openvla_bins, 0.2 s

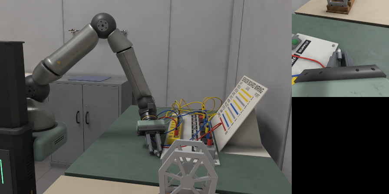R 35 200 966, 15 78 -60, -97 2 -22, 24. Base. Camera 413, 3 -98 -21

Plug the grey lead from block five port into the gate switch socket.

128 128 128 128 128 128 1 128 128 128
